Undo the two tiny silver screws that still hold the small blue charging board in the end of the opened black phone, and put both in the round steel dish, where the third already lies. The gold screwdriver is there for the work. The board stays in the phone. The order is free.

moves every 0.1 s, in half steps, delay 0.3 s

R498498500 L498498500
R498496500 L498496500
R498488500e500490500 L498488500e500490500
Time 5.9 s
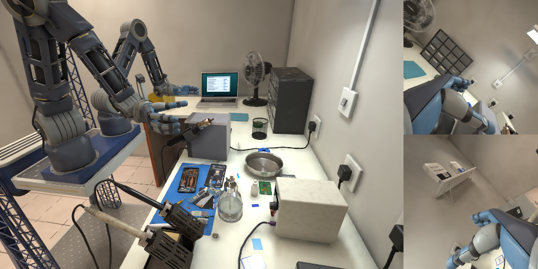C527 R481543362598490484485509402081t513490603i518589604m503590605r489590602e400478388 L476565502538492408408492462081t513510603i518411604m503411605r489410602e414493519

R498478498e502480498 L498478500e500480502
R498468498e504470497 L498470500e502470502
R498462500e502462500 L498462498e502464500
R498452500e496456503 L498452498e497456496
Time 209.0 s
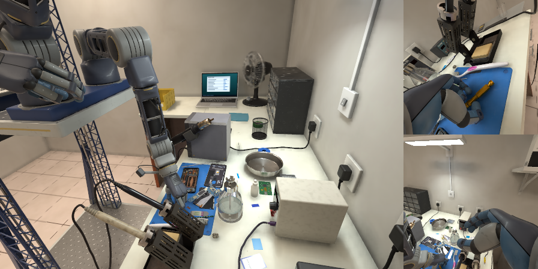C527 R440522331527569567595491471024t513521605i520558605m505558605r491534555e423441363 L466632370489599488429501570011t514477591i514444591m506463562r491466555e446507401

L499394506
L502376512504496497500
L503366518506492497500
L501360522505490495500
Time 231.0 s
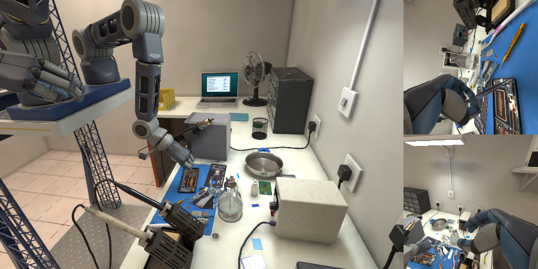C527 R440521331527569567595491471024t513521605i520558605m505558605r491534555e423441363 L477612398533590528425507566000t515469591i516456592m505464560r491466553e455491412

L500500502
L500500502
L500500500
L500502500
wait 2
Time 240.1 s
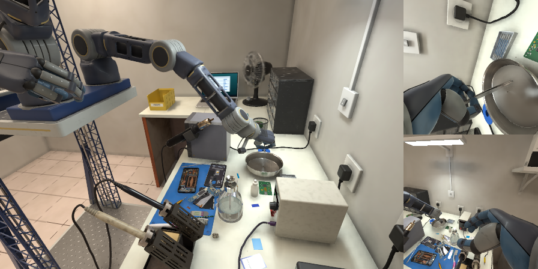C527 R440521331527569567595491471024t513521605i520558605m505558605r491534555e423441363 L555609421515586549401510512000t515469590i516456592m505463558r491466552e467516430

Lt500499500r500500501
L498496500
hold
L498494500
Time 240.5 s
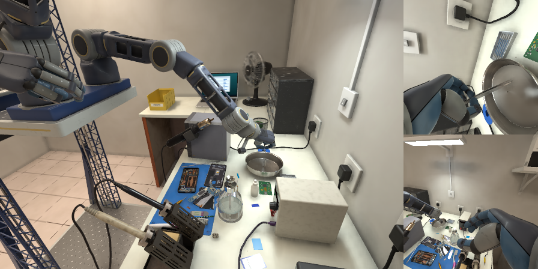C527 R440521331527569567595491471024t513521605i520558605m505558605r491534555e423441363 L555609421515586549401510512000t515469590i516456592m506464559r491466552e467516430

L498490502
L498486502
L498484502
L496484501
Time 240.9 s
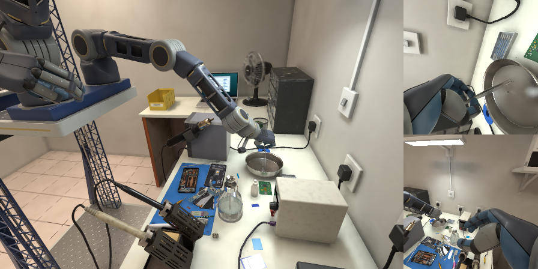C527 R440521331527569567595491471024t513521605i520558605m505558605r491534555e423441363 L555608421515586549401510512000t515469591i516456592m506464559r491466553e467515430

L498482500
L498484500
hold
L498494502
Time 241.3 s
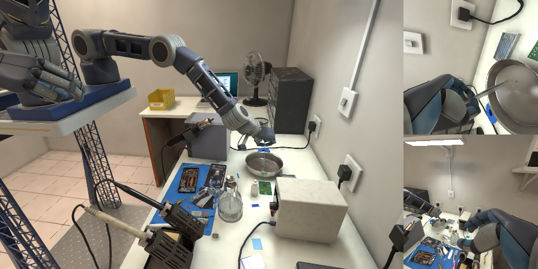C527 R440521331527569567595491471024t513521605i520558605m505558605r491534555e423441363 L555605421515586549401510513000t515469591i516456592m506464559r491466553e467512430

hold
hold
L496486501
L496472499
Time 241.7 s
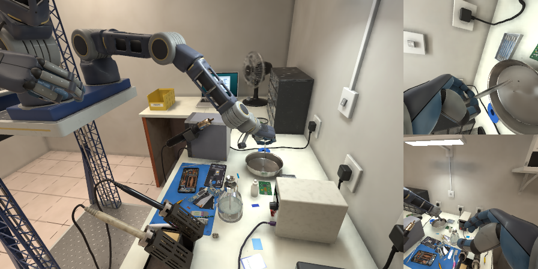C527 R440521331527569567595491471024t513521605i520558605m505558605r491534555e423441363 L555604421515586549401510512000t515469591i516456592m506464559r491466553e467511430

L491458495
L483450492498504500500
L467444483498508502500
L450446473498510502500
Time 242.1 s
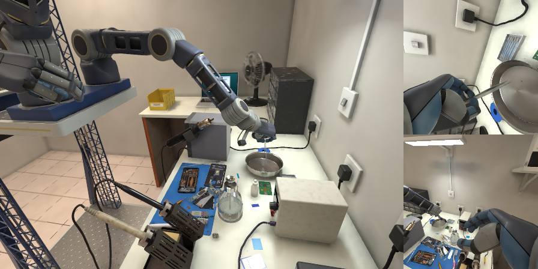C527 R440521331527569567595491471024t513521605i520558605m505558605r491534555e423441363 L554599421515586549401511513000t515469591i516456592m506464559r491466553e467505430

L434458465498512502500
L423472459498516502500
L417484457496518503500
L415492458496518503500
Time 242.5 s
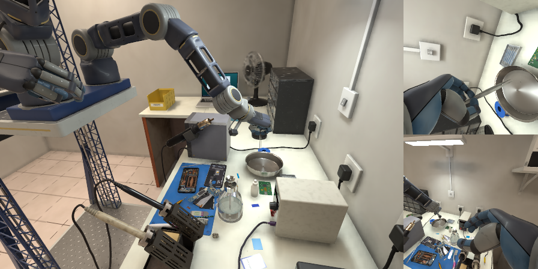C527 R440521331527569567595491471024t513521605i520558605m505558605r491534555e423441363 L547589416518587547402510519000t515469591i516456592m506464559r491466553e465491427

L414500462496518503500
L412504466496518503500
L411508472496518503500
L410512477497518505500
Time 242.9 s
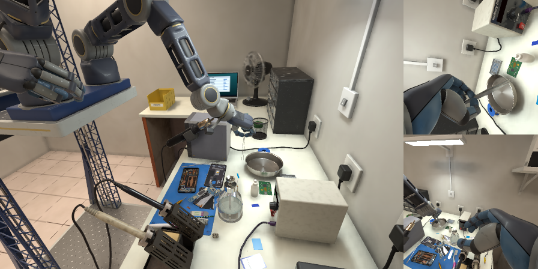C527 R440521331527569567595491471024t513521605i520558605m505558605r491534555e423441363 L529586407522588542405509531000t515469591i516456592m506464559r491466553e458479420

L409518483497518505500
L412524491498516502500
L420534493498516500500
L430544494496514503500
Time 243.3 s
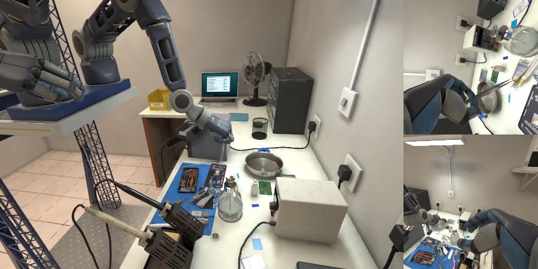C527 R440521331527569567595491471024t513521605i520558605m505558605r491534555e423441363 L510589400526590536411508544000t515469591i516456592m506464559r491466553e453473417

L447550498498510502500e514540496
L465550499498506500500e513546494
L480546501
L488540500500502500500
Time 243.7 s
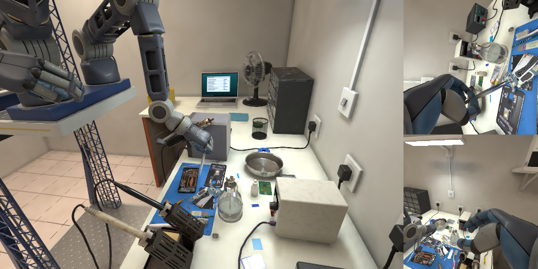C527 R440521331527569567595491471024t513521605i520558605m505558605r491534555e423441363 L493599398528591531416507554000t515469591i516456592m506464559r491466553e453478414

L492530501
L496520503
L498510502
hold
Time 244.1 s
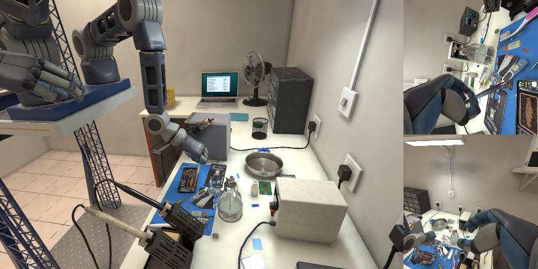C527 R440521331527569567595491471024t513521605i520558605m505558605r491534555e423441363 L490608398529591531417507556000t515469591i516456592m506464559r491466553e454486412

hold
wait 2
L498502502
L499508504
L499510504
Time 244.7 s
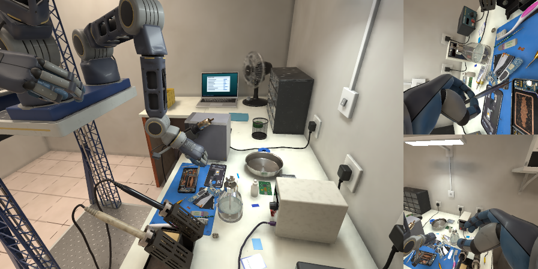C527 R440521331527569567595491471024t513521605i520558605m505558605r491534555e423441363 L490610398529591531417507556000t515469591i516456592m506464559r491466553e455488412

L498508502
L498504500
L498502500
hold
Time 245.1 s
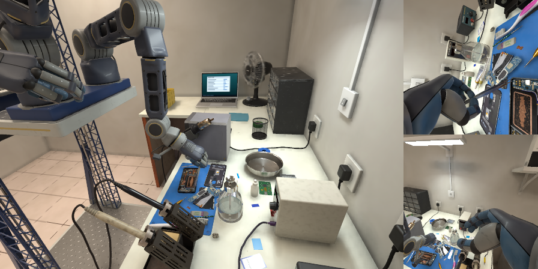C527 R440521331527569567595491471024t513521605i520558605m505558605r491534555e423441363 L490612399529591531417507556000t515469591i516456592m506464559r491466553e455490412

hold
hold
L498500502
L496500503
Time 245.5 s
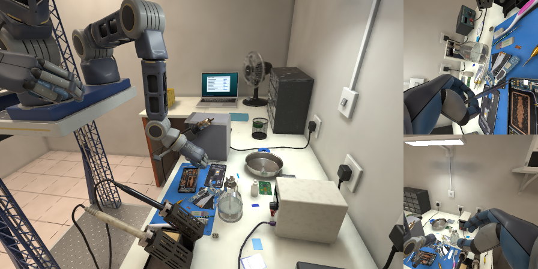C527 R440521331527569567595491471024t513521605i520558605m505558605r491534555e423441363 L490612398529591531417507556000t515469591i516456592m506464559r491466553e455490412

L496500503
L498502502
hold
L498500500
L498500500
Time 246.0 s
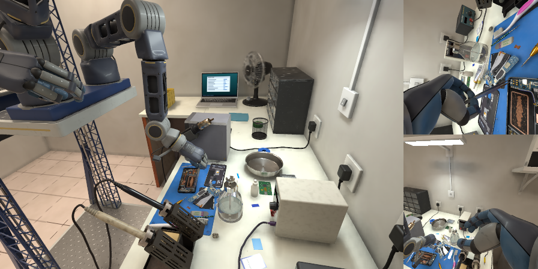C527 R440521331527569567595491471024t513521605i520558605m505558605r491534555e423441363 L489613399529591531417507556000t515469591i516456592m506464559r491466553e455491412

hold
hold
hold
Lt501497499i501503499
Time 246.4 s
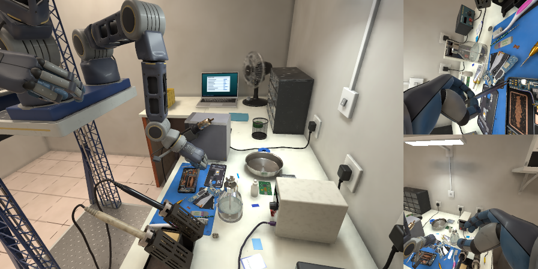C527 R440521331527569567595491471024t513521605i520558605m505558605r491534555e423441363 L489613399529591531417507556000t515469591i516456592m506464559r491466553e455491412

Lm500500499r500500499
Lr500500498
Lt500497499m500500498
hold
hold
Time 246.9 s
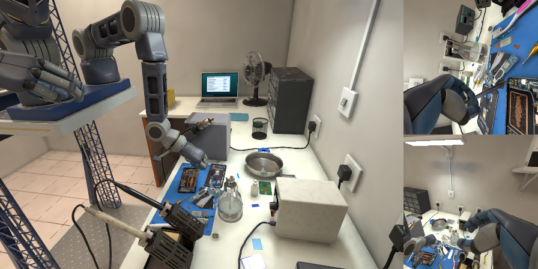C527 R440521331527569567595491471024t513521605i520558605m505558605r491534555e423441363 L489613399529591531417507556000t515469590i516456592m506464559r491466553e455491412

hold
hold
hold
hold
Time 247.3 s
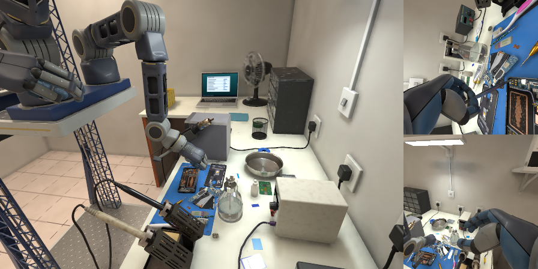C527 R440521331527569567595491471024t513521605i520558605m505558605r491534555e423441363 L489613399529591531417507556000t515468590i516456592m506464558r491466551e455491412

L498496500
hold
L498494502
L498492502
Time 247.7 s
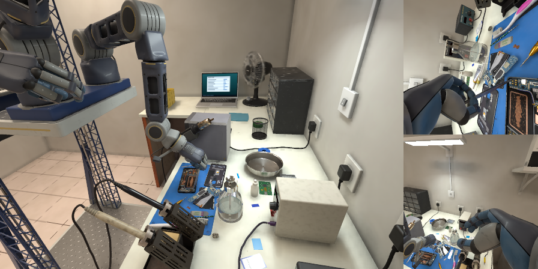C527 R440521331527569567595491471024t513521605i520558605m505558605r491534555e423441363 L489613399529591531417507556000t515468590i516456592m506464557r491466551e455491412

L500490502
L500490500
L498488500
L496484503
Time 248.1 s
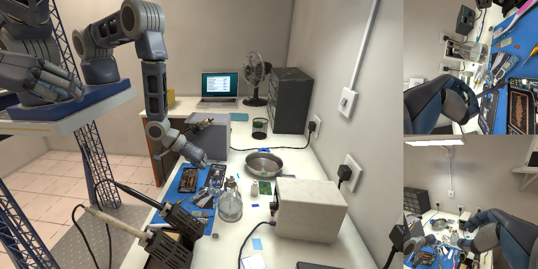C527 R440521331527569567595491471024t513521605i520558605m505558605r491534555e423441363 L489612399529591531417507556000t515468590i516456592m506464557r491466551e455490412

L498482502
hold
L498494500
hold
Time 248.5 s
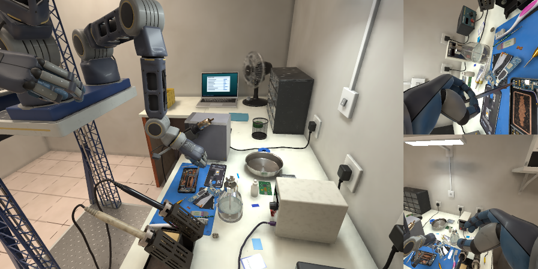C527 R440521331527569567595491471024t513521605i520558605m505558605r491534555e423441363 L489610399529591531417507556000t515468590i516456592m506464557r491466551e455488412

hold
L500500500
L502502500
L502502498
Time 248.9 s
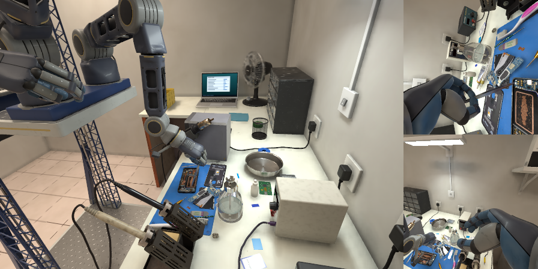C527 R440521331527569567595491471024t513521605i520558605m505558605r491534555e423441363 L489609399529591531417507556000t515468590i516456592m506464557r491466551e454487412

L502502498t501498499
L502500498
Lt501499499m500500501
L500498500i500502499r500500501
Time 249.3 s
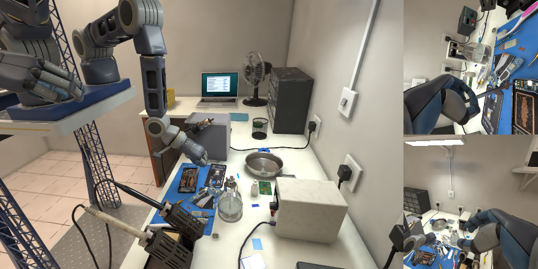C527 R440521331527569567595491471024t513521605i520558605m505558605r491534555e423441363 L490609398529591531417507556000t515468590i516456592m506464557r491466551e454488412

hold
Lm500500501
hold
hold
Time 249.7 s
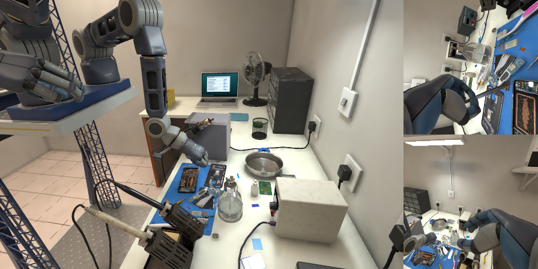C527 R440521331527569567595491471024t513521605i520558605m505558605r491534555e423441363 L490610398529591531417507556000t515469590i516456592m506464558r491466552e454488412

Lt500499500i500501499m500500501r500500501
hold
hold
hold
hold
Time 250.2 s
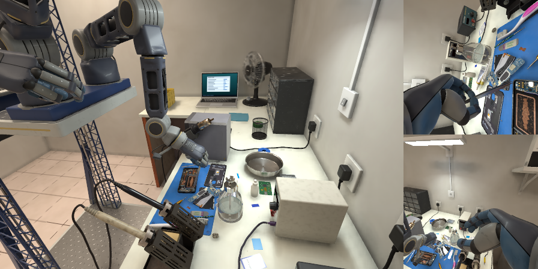C527 R440521331527569567595491471024t513521605i520558605m505558605r491534555e423441363 L490610398529591531417507556000t515469590i516456592m506464559r491466552e454488412

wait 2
L496504503
L497508505
L497510505
L499508504
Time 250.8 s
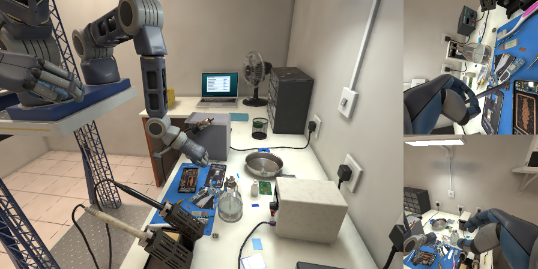C527 R440521331527569567595491471024t513521605i520558605m505558605r491534555e423441363 L490610398529591531417507556000t515469591i516456592m506464560r491466553e454488412

L498504502
L498502500
hold
hold
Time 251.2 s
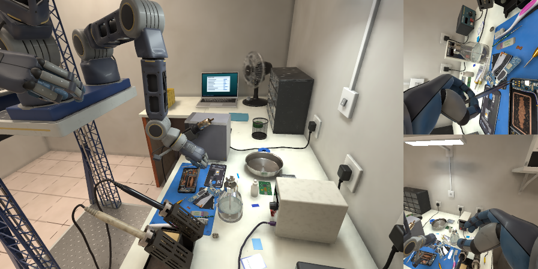C527 R440521331527569567595491471024t513521605i520558605m505558605r491534555e423441363 L490612398529591531417507556000t515469591i516456592m506464560r491466553e455490412

hold
L498500502
hold
hold
L500500502
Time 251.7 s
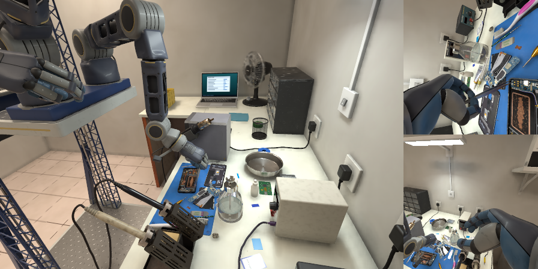C527 R440521331527569567595491471024t513521605i520558605m505558605r491534555e423441363 L490613398529591531417507556000t515469591i516456592m506464560r491466553e455491412

hold
L498498500
hold
hold
hold
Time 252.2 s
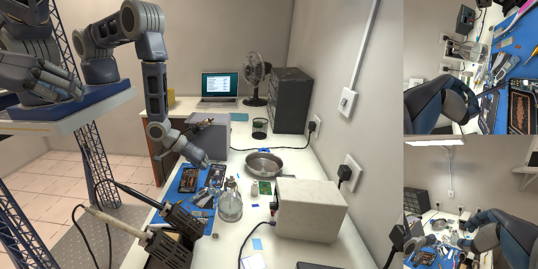C527 R440521331527569567595491471024t513521605i520558605m505558605r491534555e423441363 L490613398529591531417507556000t515469591i516456592m506464560r491466553e455491412

L498500502
hold
hold
hold
hold
